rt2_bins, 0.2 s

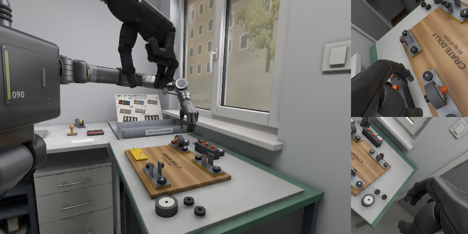R 416 -157 347, 0 0 -100, 82 58 0, 37, tips 15 21 124, 24 72 125, 6 73 125, -10 40 66, -22 39 59. L 525 403 138, -6 9 -99, -46 88 10, 54, tips 15 -12 125, 24 -81 125, 6 -81 125, -10 -40 66, -21 -39 59. Base. Camera 467 -503 335, 1 99 -15, 100 0 2

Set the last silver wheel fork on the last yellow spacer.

0 128 128 128 128 128 128 157 128 128 128 128 128 128 128 128 128 128 128 128 128 128 128 145 144 128 126 125 184 111 128 128 128 128 128 128 128 128 128 128 128 128 128 128 128 128 128 128
